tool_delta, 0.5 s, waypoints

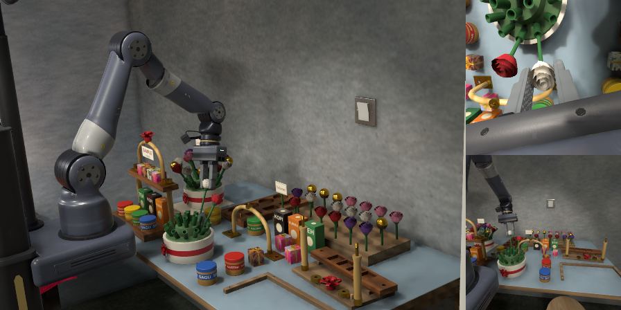R -116 551 1788, -12 95 -29, -71 12 69, 27. Base. Camera 1557, -2 25 97, 100 7 0

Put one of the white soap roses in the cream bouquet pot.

R502498518499500500495 B500500500
